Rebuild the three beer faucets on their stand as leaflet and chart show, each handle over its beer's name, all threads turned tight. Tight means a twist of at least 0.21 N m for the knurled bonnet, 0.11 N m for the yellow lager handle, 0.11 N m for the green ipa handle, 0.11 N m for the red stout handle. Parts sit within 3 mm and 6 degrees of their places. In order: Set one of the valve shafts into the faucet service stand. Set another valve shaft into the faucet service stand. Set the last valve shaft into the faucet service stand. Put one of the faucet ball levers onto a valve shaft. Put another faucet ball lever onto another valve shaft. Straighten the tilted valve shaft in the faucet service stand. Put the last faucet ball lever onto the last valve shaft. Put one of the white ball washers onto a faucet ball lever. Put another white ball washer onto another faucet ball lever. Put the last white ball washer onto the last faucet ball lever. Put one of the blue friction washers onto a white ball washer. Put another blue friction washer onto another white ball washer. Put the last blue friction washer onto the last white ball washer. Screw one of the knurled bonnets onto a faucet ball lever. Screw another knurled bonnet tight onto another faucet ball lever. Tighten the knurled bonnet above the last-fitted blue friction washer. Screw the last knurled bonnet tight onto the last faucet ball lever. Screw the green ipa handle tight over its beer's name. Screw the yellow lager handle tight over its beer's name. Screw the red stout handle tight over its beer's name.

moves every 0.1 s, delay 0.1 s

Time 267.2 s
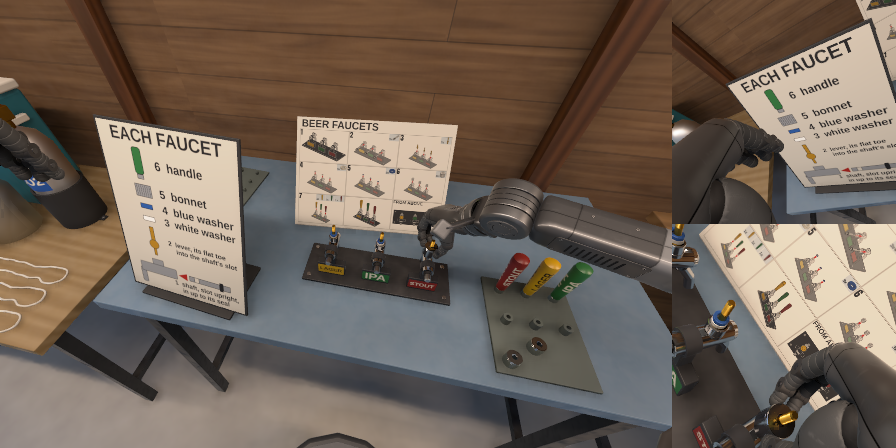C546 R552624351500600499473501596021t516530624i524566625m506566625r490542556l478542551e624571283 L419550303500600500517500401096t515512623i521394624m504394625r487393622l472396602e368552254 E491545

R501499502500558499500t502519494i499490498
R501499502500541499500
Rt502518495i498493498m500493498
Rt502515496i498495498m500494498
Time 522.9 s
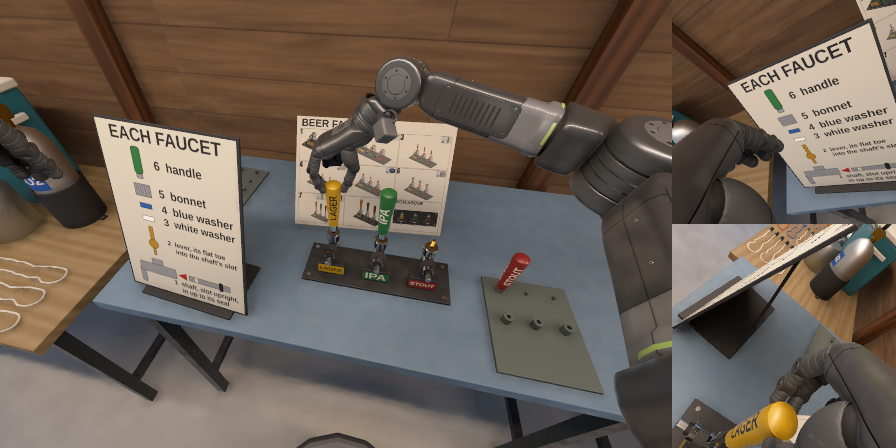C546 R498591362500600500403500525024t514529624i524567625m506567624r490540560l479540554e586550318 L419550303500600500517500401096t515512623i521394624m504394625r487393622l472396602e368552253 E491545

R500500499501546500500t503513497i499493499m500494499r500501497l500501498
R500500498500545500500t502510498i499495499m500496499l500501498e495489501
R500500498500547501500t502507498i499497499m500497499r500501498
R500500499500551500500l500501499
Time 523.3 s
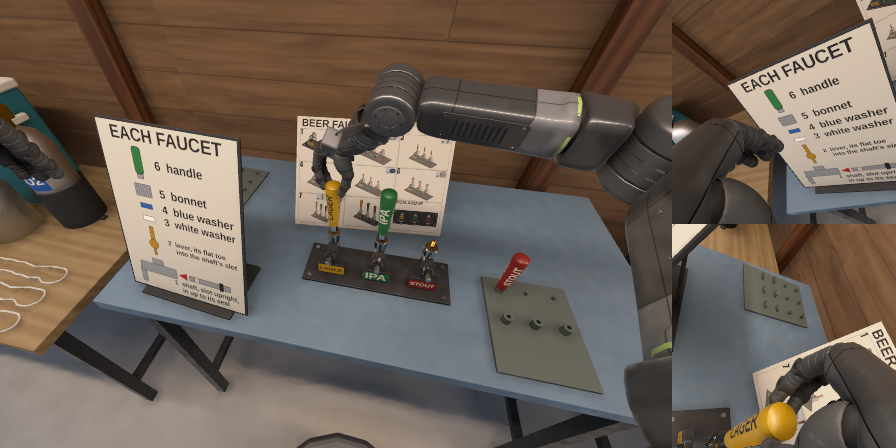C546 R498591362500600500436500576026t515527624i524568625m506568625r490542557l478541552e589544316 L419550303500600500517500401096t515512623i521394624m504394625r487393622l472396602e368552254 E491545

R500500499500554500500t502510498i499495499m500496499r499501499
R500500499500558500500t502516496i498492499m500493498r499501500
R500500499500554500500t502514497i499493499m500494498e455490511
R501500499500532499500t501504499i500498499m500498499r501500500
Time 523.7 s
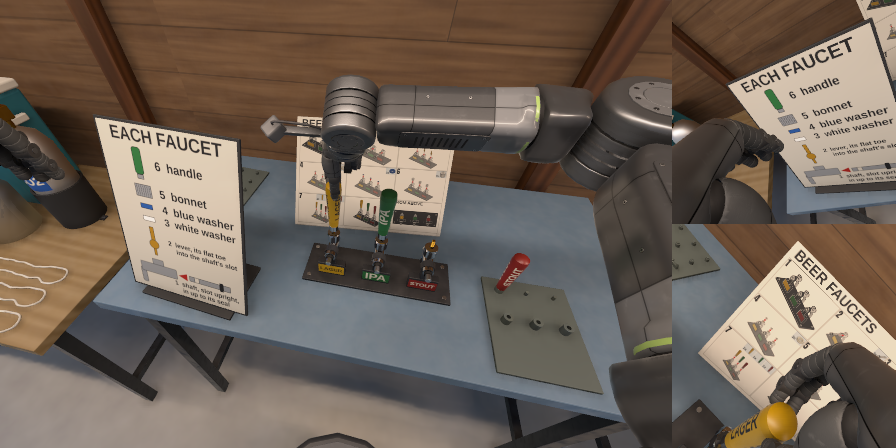C546 R498591362499600500504500600025t514527624i524568625m506567625r490543556l478542551e578541320 L419551303500600500517500401096t515512623i521394624m504394625r487393622l472396602e368552254 E491545

R501500499500503499500t501499500i500501500m500501500
R502500499499472499500t501498500i500502500m500502500
R502500499499452499500i500502500
R503499499500444500500e541509488
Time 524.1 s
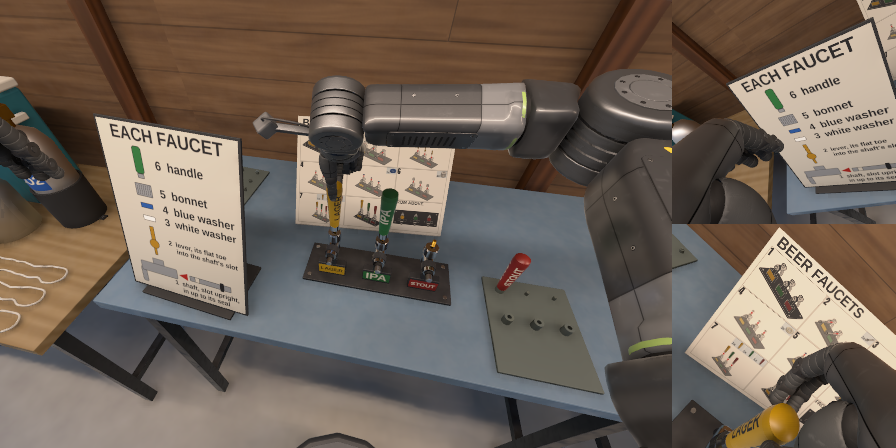C546 R498591362500600500498500600030t515525624i524569625m506570625r491543556l478542551e575539320 L419550303501600500517500401096t515512623i521394624m504394625r487393622l472396602e369552254 E491545

R502498499500446501500e534506488
R501498499500449501500i500499500
R500499500500452501500i500499500
R501499500500454501500
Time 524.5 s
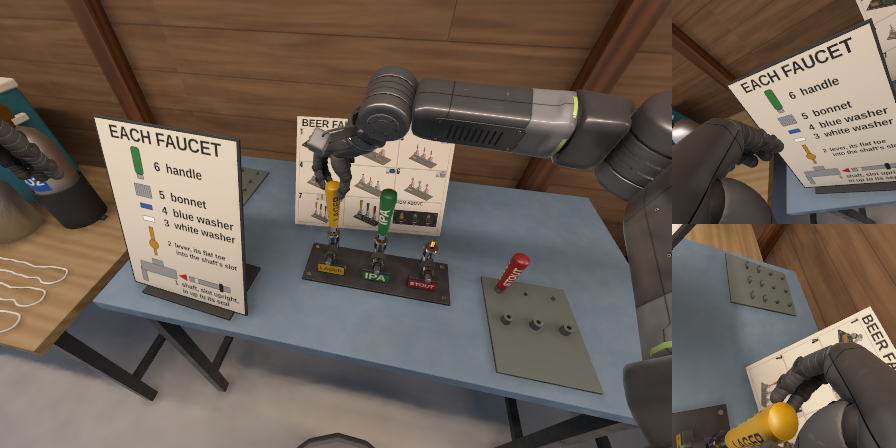C546 R498591362501600500432501574030t515525624i524570625m506570625r491543556l478542551e587543317 L419550303500600500517500401096t515512623i521394624m504394625r487393622l472396602e368552253 E491545

R501498500500454501500
R502498500500453501500
R501499500500450500500e477524511
R501499500500447500500
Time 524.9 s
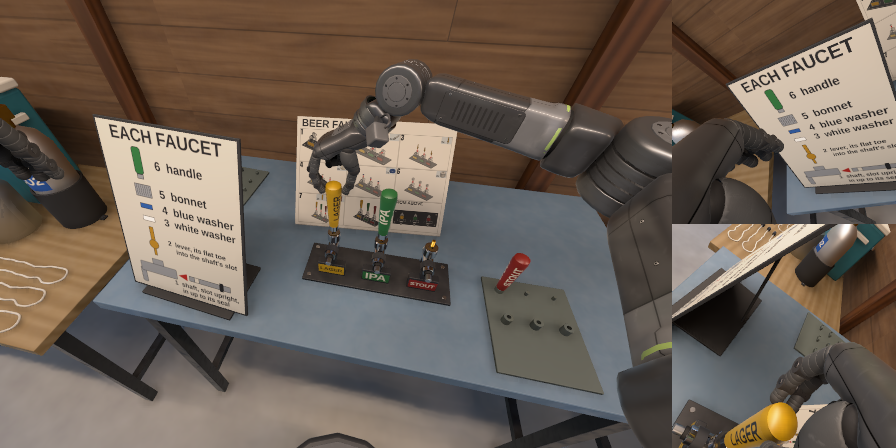C546 R498591362500600500402500519030t515525624i524569625m506570625r491543556l478542551e588550317 L419550303500600500517500401096t515512623i521394624m504394625r487393622l472396602e368552253 E491545

R501499499500443500500
R501498499500440500500
R501498499500451500500t500503500i499500500m500497500r499498510l501497509
R501498498500477500500t501509498i499495499m500496499r499498509l501497508e474493505
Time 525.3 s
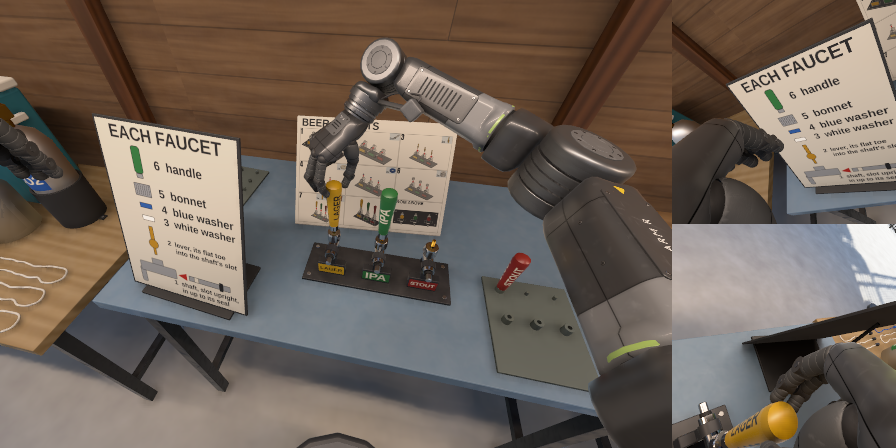C546 R498591362500600500416500445030t515525624i524570625m506570625r491542556l478542551e571555323 L419550303500600500517500401096t515512623i521394624m504394625r487393622l472396602e368552253 E491545

R502499499500507499500t502524493i498488497m500489496r499499505l500499504
R503499499501536499500t504538484i498480494m500483493r500501498l500501498
R502499499501552500500t505539481i498480493m499482492r500500497
R501499498501557501500t505537483i497479493r500500497l501501498e551495485
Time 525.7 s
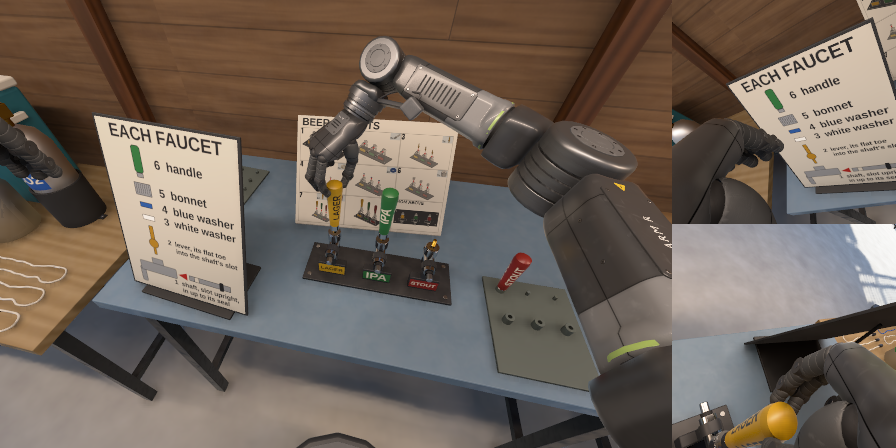C546 R499590362501600500408501461024t515529624i524568625m506567624r490541562l478540556e571554323 L419550303500600500517500401096t515512623i521394624m504394625r487393622l472396602e369551253 E491545

R500499498500555501500t504531487i497482495m500484494r500500497l501501498e542483484
R500499498500551501500t504526490i497485496m501487495l500501498
R499500499501548501500t503521493i498488497m501490497r500501497l500500498
R499500499501546500500t502513496i498492498m500493498l500500498
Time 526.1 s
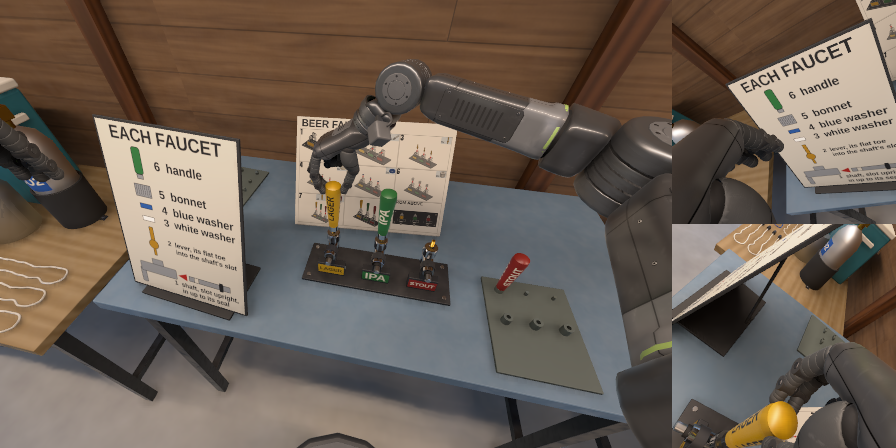C546 R498591362500600500405501532024t515529624i524568625m506567624r490541559l479541554e587550317 L419550303500600500517500401096t515512623i521394624m504394625r487393622l472396602e368552253 E491545

R500500499501545500500t501509498i499494499m500496499r500501497l500501498e500489499
R500500499500545500500t501505499i499496499m500498499l500501498
R500500499500550500500t501507499m500497499r500501499
R500500499500555500500t502512497i499493498m500495498
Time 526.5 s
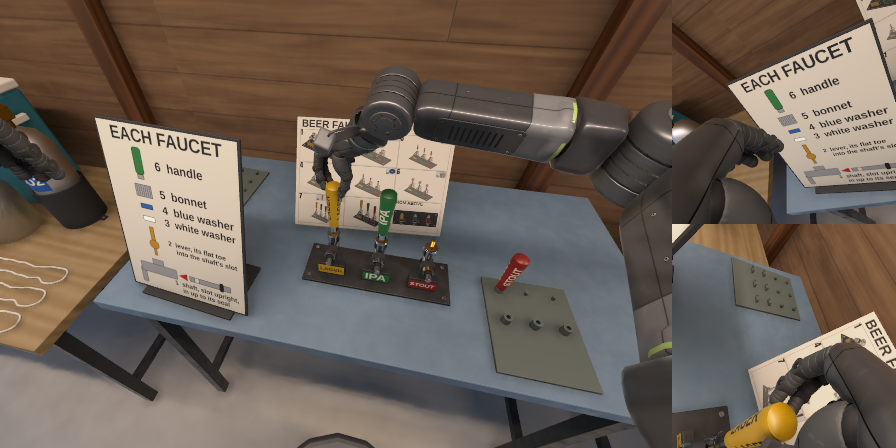C546 R498591362500600500442501582026t515527624i524568625m506568625r490542556l478542551e588545317 L419551303500600500517500401096t515512623i521394624m504394625r487393622l472396602e368552253 E491545

R500500499501558500500t503520494i499490497m500492497
R501500499501559500500t503523493i498489497m500490497
R501500499501545499500t503524492i498488497m500490497e461493509
R501500499500523499500
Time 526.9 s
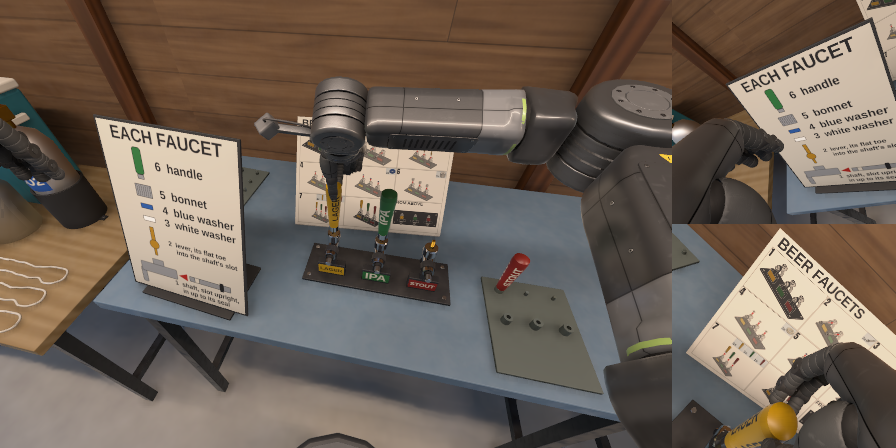C546 R498591362499600500515500599024t515528624i524568625m506567624r490543556l478542551e575542321 L419551303500600500517500401096t515512623i521394624m504394625r487393622l472396602e368552254 E491545

Rt503522493
Rt504520494i498489497
Rt503519494i498490497m500491497
R501500499500499500500t502512497i499494499m500495499
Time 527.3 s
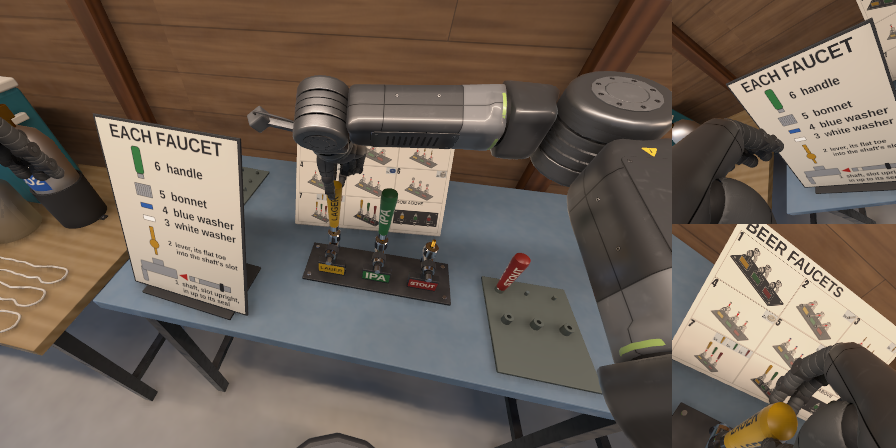C546 R498591362500600500526500597024t515528624i524568625m506567625r490543556l478542551e570540322 L419550303500600500517500401096t515512623i521394624m504394625r487393622l472396602e368552254 E491545

R501500499500496500500t500503500i500498500m500499500
R501500499500486500500t499500500i500501500m500501500
R501500500500467500500t499499500i500501500m500502500
R502500499500450500500t499499500i500502500m500502500e542507489
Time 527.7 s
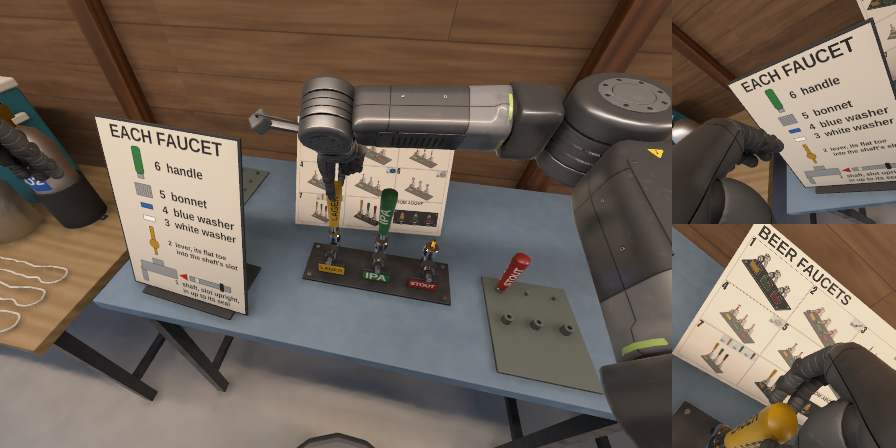C546 R498591362500600500514500599027t515526624i525569625m506568625r490543556l478542551e572540321 L419550303501600500517500401096t515512623i521394624m504394625r487393622l472396602e368552254 E491545

R503499499500442500500t500499500i500502500
R503498499500442501500i500501500m500501500e534508488
R501498500500446501500t500498500r500499502l500499501
R500497501500450501500
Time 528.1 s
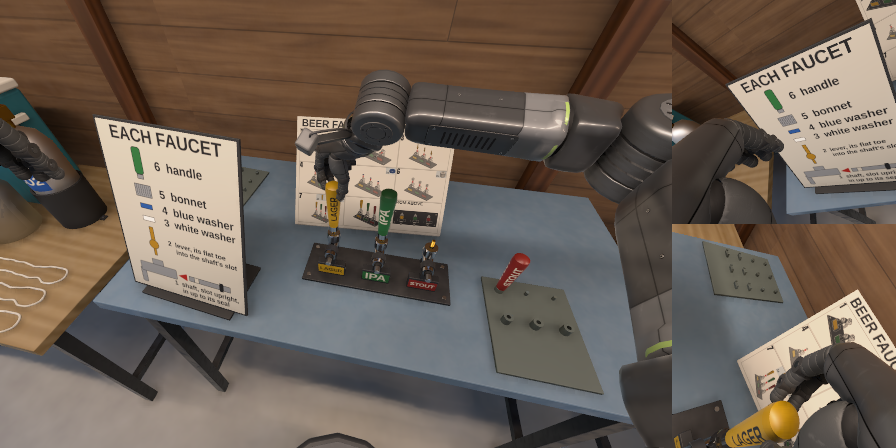C546 R498592362501600500442501581030t515525624i525570625m506570625r490543556l478542551e586544317 L419550303500600500517500401096t515512623i521394624m504394625r487393622l472396602e368552253 E491545

R500498500500452501500m500499500l500500501
R501498500500453501500m501500500r500499502l500500501e496514503
R501498500500452501500i499500500r500498503l501497503e487511506
R501498500500450501500r500499506l501498505
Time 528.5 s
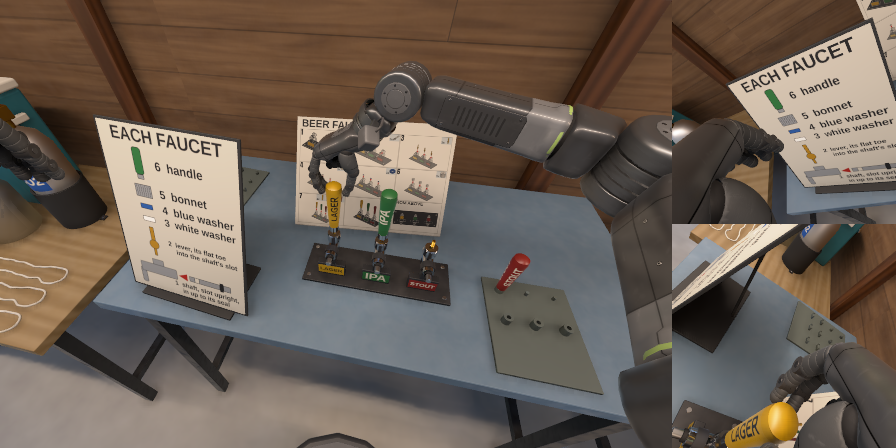C546 R498592362501600500404501529032t514523624i524570625m506570625r490541559l478541553e588549317 L419551303500600500517500401096t515512623i521394624m504394625r487393622l472396602e368552253 E491545

R501499499500447500500
R501498499500443500500l500501503
R501499499500441500500t501502500i500499500m500499500r500500503l500500503e440500515
R501499499500459500500t501503500r500500502
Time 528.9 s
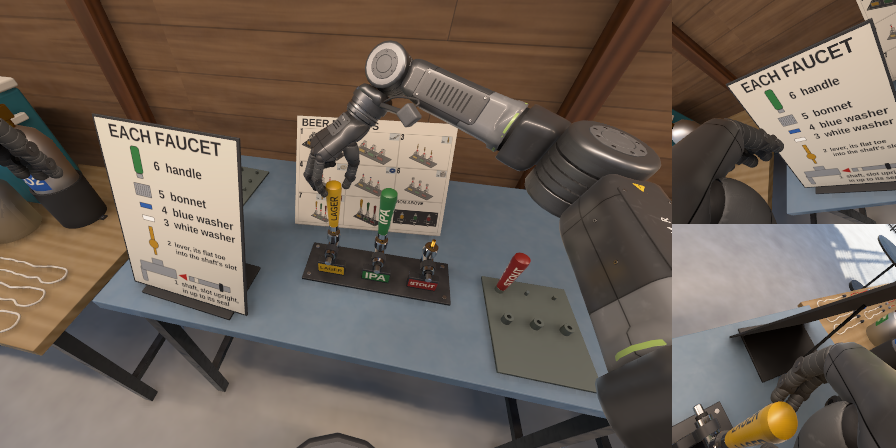C546 R498591362500600500409500458032t514523624i524571626m507571625r490540564l478539558e575553322 L419550303500600500517500401096t515512623i521394624m504394625r487393622l472396602e368552253 E491545

R501498498500485500500t502515497i499493499m499493498r500500499l501500500
R503499499500517499500t503530490i498485496m499486495r500500497l501500497
R503499498501542499500t504540482i498479493m499481492e545499491
R502499498501554500500t504536484i498482494m500484493r500500497l501500497
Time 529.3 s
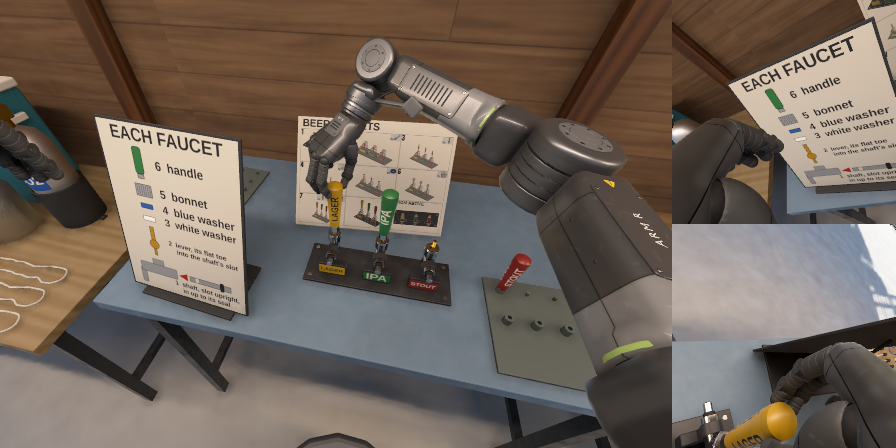C546 R499591362500600500414500449025t515528624i523568625m506567625r490540564l479539557e568553323 L419551303501600500517500401096t515512623i521394624m504394625r487393622l472396602e369552253 E491545

R501499498501555501500t504532487m500484494r500500497e548487484
R500499498500553501500t504526491i498486496m499487496r500500497l500500498
R500500498500550501500t504520494i499489497m499490497r500500497l500500498e526475487
R500500499500547501500t503514496i499492498m500493498l500501498
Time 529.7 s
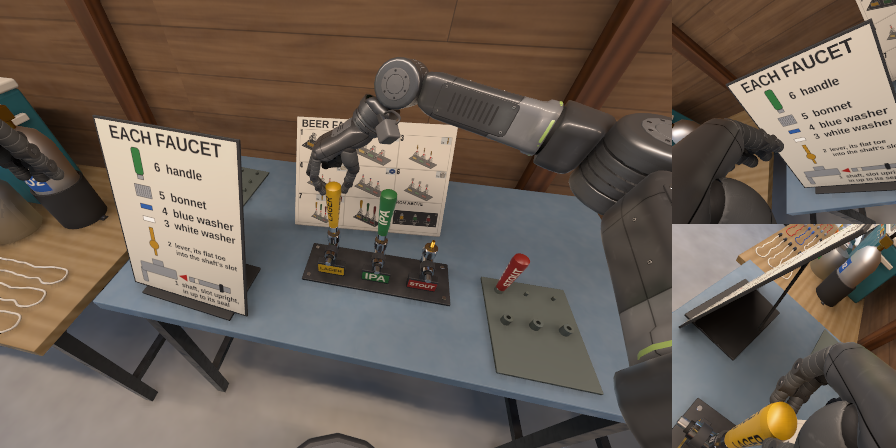C546 R498591362500600500402500520024t514528624i524568625m506567625r490540560l479539555e585549318 L419551303500600500517500401096t515512623i521394624m504394625r487393622l472396602e368552253 E491545

R500500499501545500500t503509498i499494499m500496499r500501497l500501498
R500500498501544500500t502507498i499496499m500497499l500501498
R500500498501544500500t502507498l500501499e490497504
R500500498500548500500t502509498i499495499m500496499r499502499e482506509
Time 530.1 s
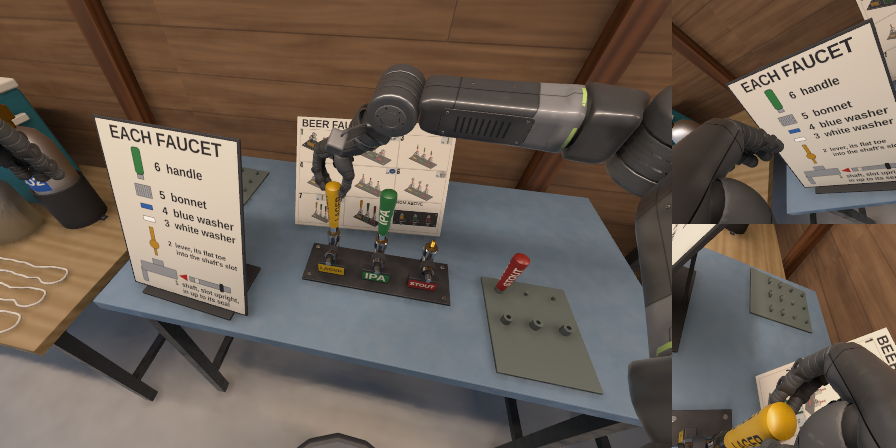C546 R498591362500600500432500573026t515527624i524568625m506568625r491541557l479540552e589540315 L419551303500600500517500401096t515512623i521394624m504394625r487393622l472396602e368552253 E491545

R500500499500554500500t503515496i499492498m500493498l500501500
R500500499500559500500t503523493i499488497m500490496
R500500499501560499500t503521494i499489497m500490497
R500499499501540499500t501509498i499496499m500496499
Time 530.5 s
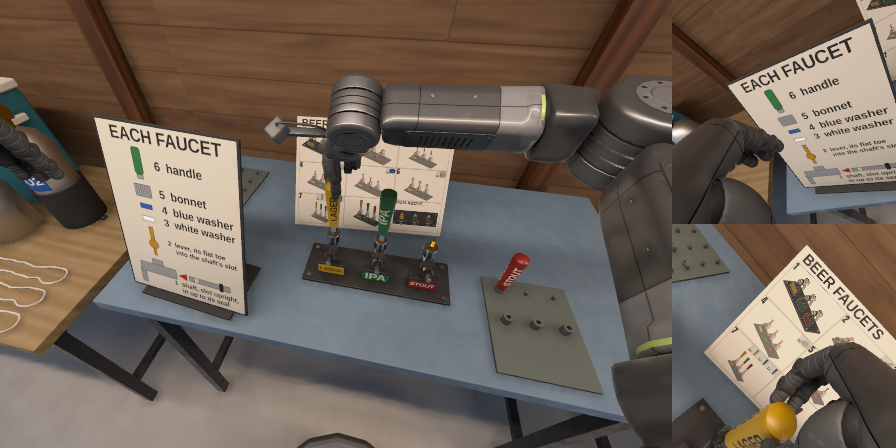C546 R498591362499600499498501600025t515527624i524568625m506567625r490542557l478542552e579540319 L419550303500600500517500401096t515512623i521394624m504394625r487393622l472396602e368552254 E491545

R500499499501512499500t500499500i499501500m500501500
R501500499500480499500t501498500i500502500m500502500e516500496
R502500499500456499500t501498500i500502500m500502500
R502499499500446500500i500502500
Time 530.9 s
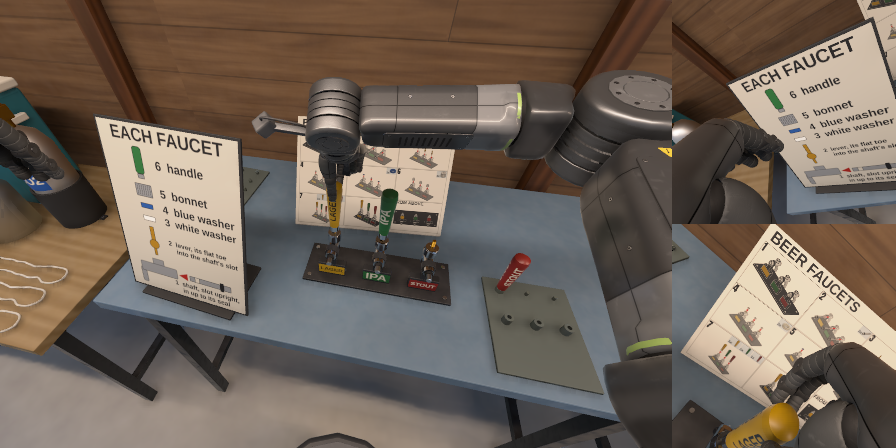C546 R498592362500600499504500600029t515525624i524570625m506569625r490542557l478542552e574539321 L419550303501600500517500401096t515512623i521394624m504394625r487393622l472396602e369552253 E491545

R502498499500444500500i500501500e536506488
R501498500500448501500
R501497501501451501500
R501499500500453501500
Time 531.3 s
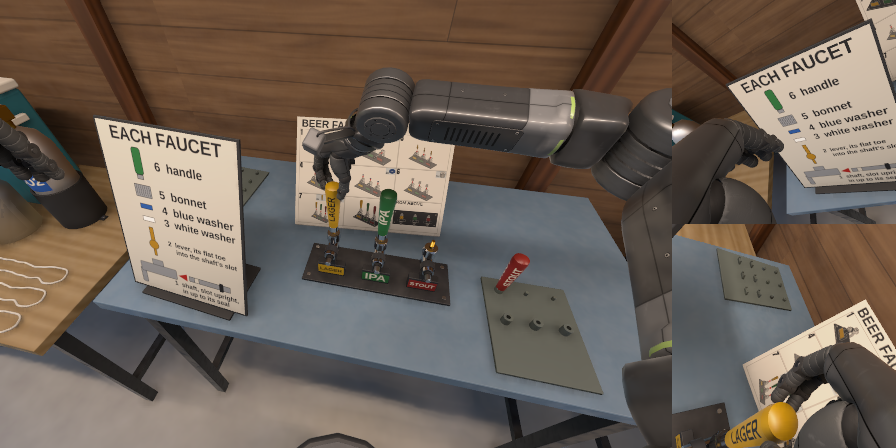C546 R498592362501600499436501577031t515524624i524571625m506570625r490542557l478542552e587542317 L419551303500600500517500401096t515512623i521394624m504394625r487393622l472396602e368552253 E491545

R501498500500453501500
R501499500500454501500t500499500r500499501l500499501
R501499500500453501500r500500503l500498504e482524509
R501499499500449500500r500500503
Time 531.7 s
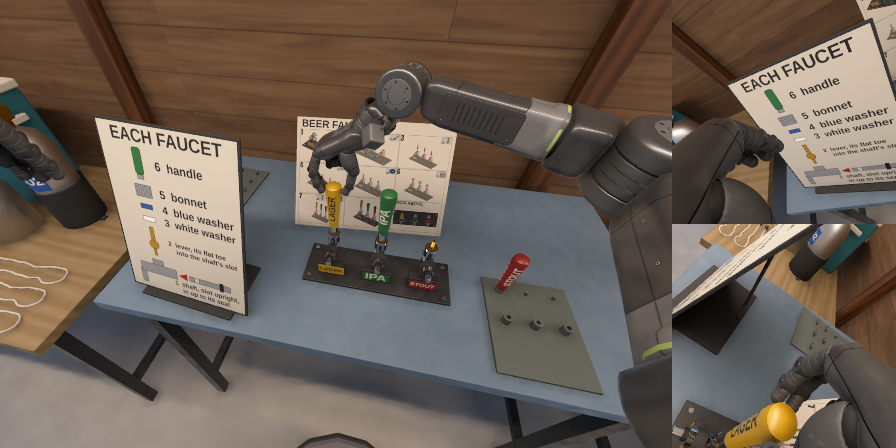C546 R498591362500600500403500525032t515524624i524571625m506570625r490542557l478541552e588549317 L419551303500600500517500401096t515512623i521394624m504394625r487393622l472396602e368552253 E491545

R501499499500445500500m500501500r500500504l501499504
R501499499500442500500t500499500r500500503
R501499499500444500500t500502500i500498500r500498506l501500504
R501499499500466500500t501504500m500498500
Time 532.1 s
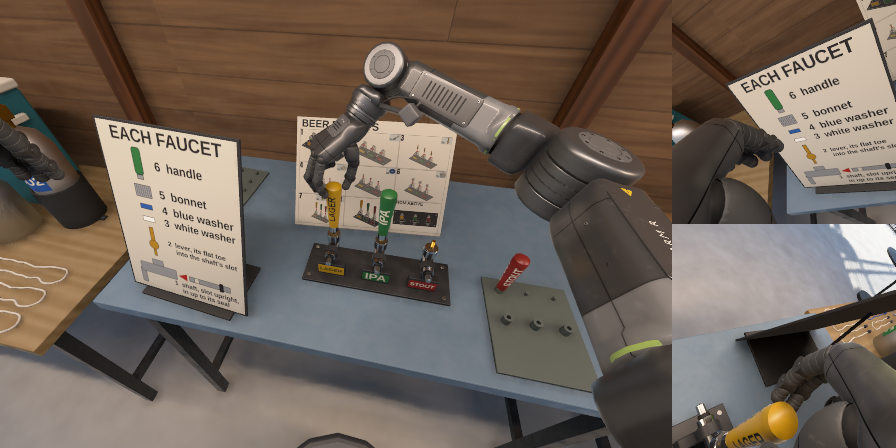C546 R498591362500600500412500452033t515523624i524571625m506571625r490542562l479539557e573556322 L419551303500600500517500401096t515512623i521394624m504394625r487393622l472396602e368552253 E491545

R501498499501494500500t502518495i499492498m500491497r500499501l501500500
R503499499501526499500t503532488i498485495m499484494r500500497l500500497e530498495
R503499498501547499500t504536484i498482494m499483493
R502499498500557500500t504535485i498482495r500500497l501500497
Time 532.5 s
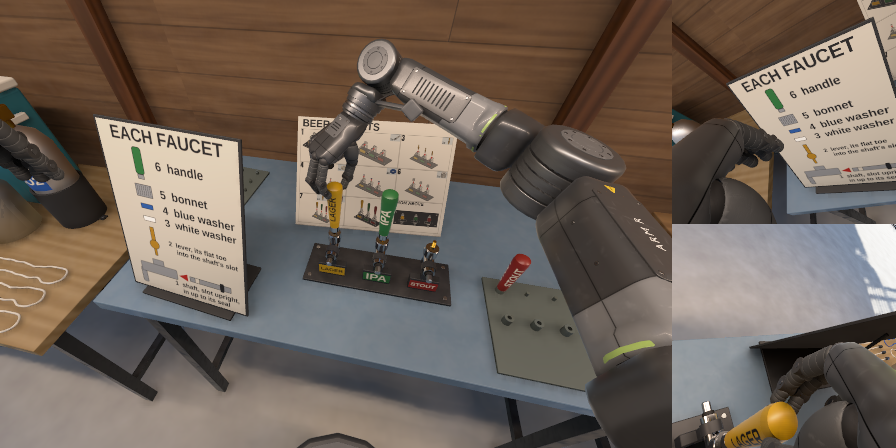C546 R499592362500600500411500454024t515528623i523568625m506568624r490540563l479539557e569555323 L419551303501600500517500401096t515512623i521394624m504394625r487393622l472396602e368552253 E491545

R500499498501557501500t506538482i498479493m500481492r500500497e545488485 Le500502500
R500499499501553501500t506536484i497481494m500482493l501501498
R500499499501548501500t505531487i497484495m499485494r500501497l500500498
R500499499500546501500t505524491i497488496m499488496l500500498e511477493
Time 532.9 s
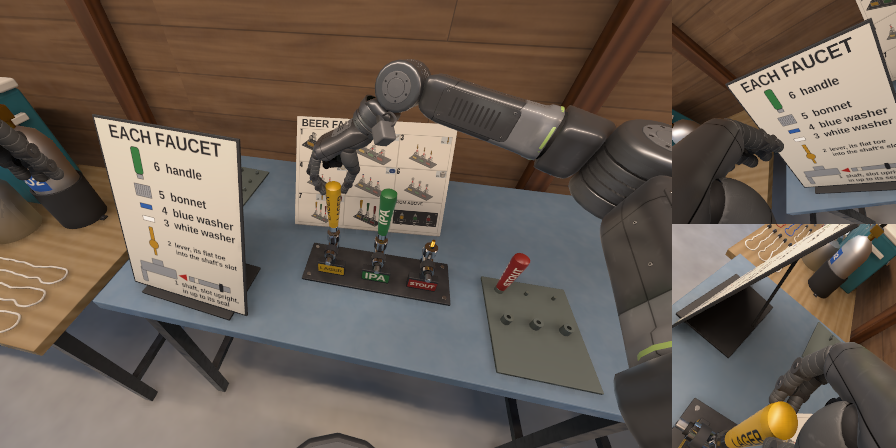C546 R498591362500600500404500527024t514529623i524567625m507568624r490540560l479540554e586551318 L419550303500600500517500401096t515512623i521394624m504394625r487393622l472396602e368552253 E491545

R500500499500545500500t504517495i499492498m500492498r500501497l500500498e502480497
R500500499500546500500t504514496i499494498m500494498l500501498e496491501
R500500499501548500500t502510498i499495499m500495499r500501498
R500500499501552500500t502510498l500501499
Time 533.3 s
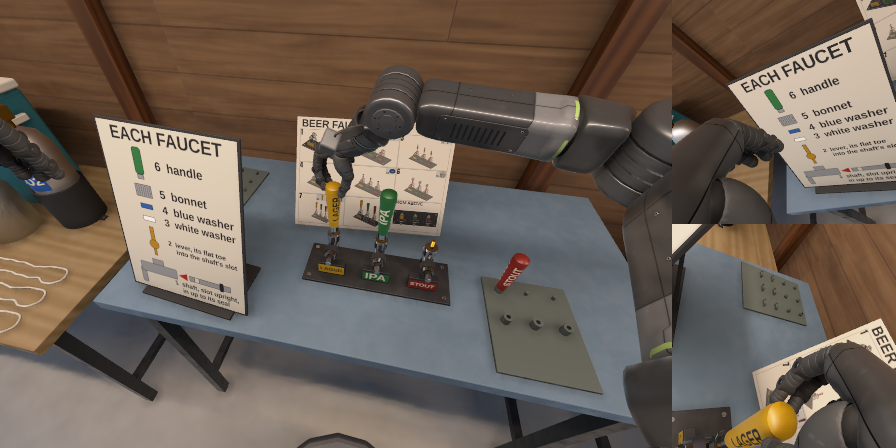C546 R498592362500600500437500578025t515528624i524568625m506568625r490541557l479540552e589545316 L419551303500600500517500401096t515512623i521394624m504394625r487393622l472396602e368552254 E491545

R500500499500556500500t502516496i498492498m500493498r499502499
R500500499500560500500t503524492i498488497m500489496l500501500
R500500499500553499500e456491511
R501500499501532499500t504524492i499487497m500489496
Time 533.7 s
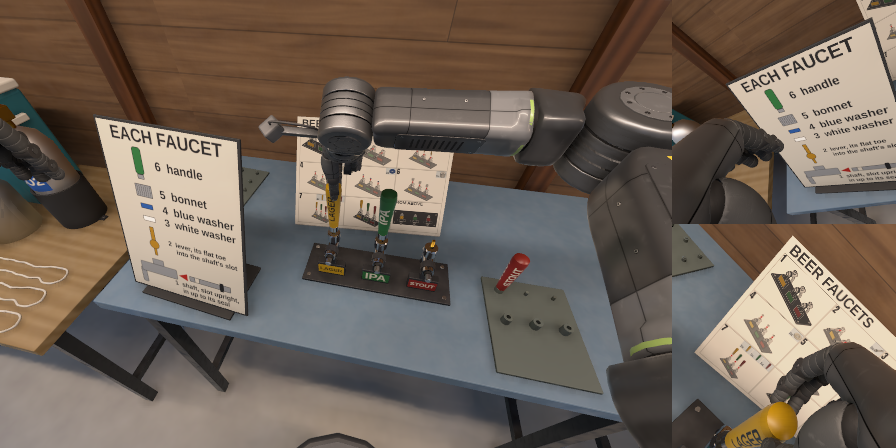C546 R498592362499600500508500600025t515528624i523568625m506567625r490543556l478542551e577542320 L419551303500600500517500401096t515512623i521394624m504394625r487393622l472396602e368552254 E491545

R502500499500512499500t504523492
R502500499t504522493i498489497
Rt504520494i498490497m500491497
Rt503516496i498492498m500493498
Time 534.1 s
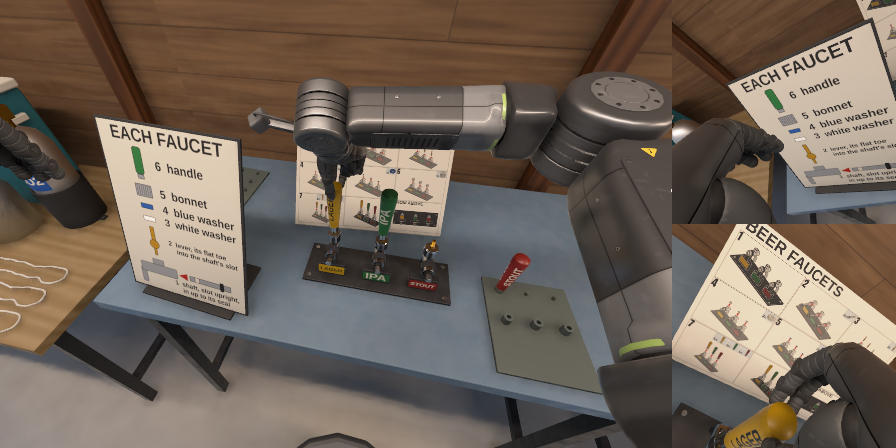C546 R498592362500600500526500596024t515528624i524567625m506567625r490543556l478542551e570540322 L419551303500600500517500401096t515512623i521394624m504394625r487393622l472396602e368552254 E491545

R501500499500497500500t501507498i500496499m500497499
R501500499500492500500t499500500i501500500m500501500
R502500499500474500500t500499500i500501500
R501500499500455500500t500499500i500502500m500502500
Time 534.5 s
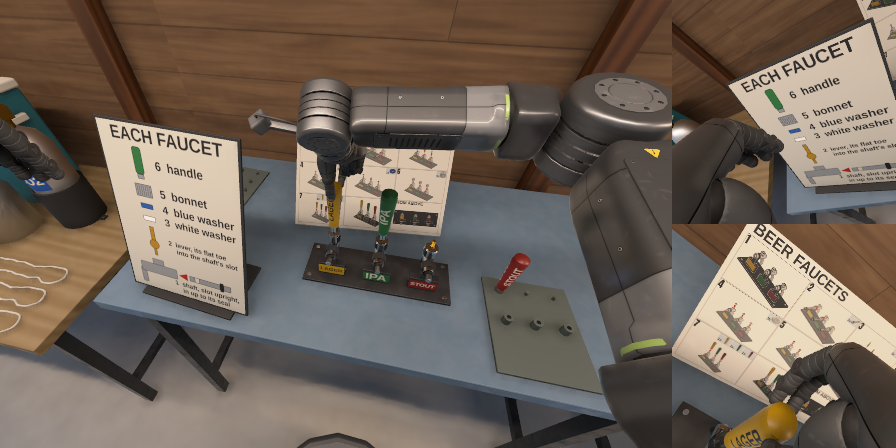C546 R498592362500600500519500598027t515526624i525568625m506568625r490543556l478542551e571540322 L419551303500600500517500401096t515512623i521394624m504394625r487393622l472396602e368552254 E491545

R502499499500445500500t500499500i500502500m500502500e542509488
R502498500500445501500e537505487
R502498500500448501500
R501498500500450501500t500498500m500499500r500499502l500499501
